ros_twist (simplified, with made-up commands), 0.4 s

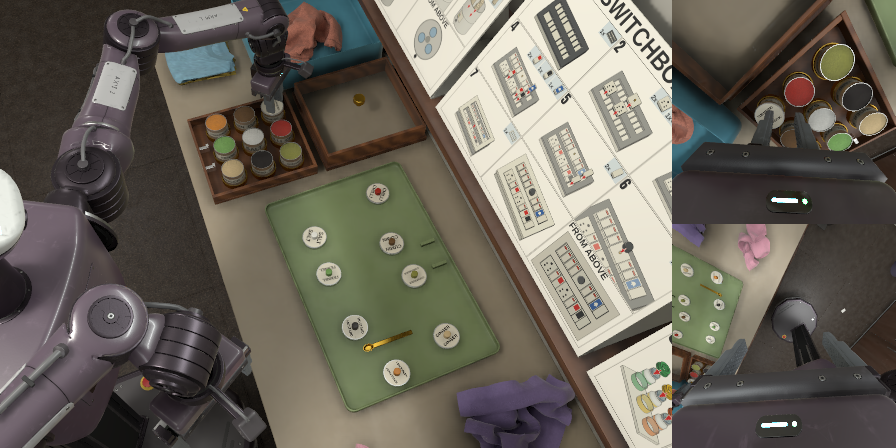R 334 -80 491, 0 0 -100, -48 -88 0, 110. L 249 722 110, 0 0 -100, -30 -95 0, 30. Base. Camera 503 -262 1327, -5 48 -87, 99 12 1

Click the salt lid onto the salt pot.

right_twist: {linear: {x: 0.001, y: 0.000, z: 0.000}, angular: {x: 0.00, y: 0.00, z: 0.00}}
right_gripper: {position: 0.110}
left_twist: {linear: {x: 0.094, y: -0.200, z: 0.011}, angular: {x: 0.00, y: 0.00, z: 0.00}}
left_gripper: {position: 0.030}
cmd_vel: {linear: {x: 0.000, y: 0.000}, angular: {z: 0.000}}
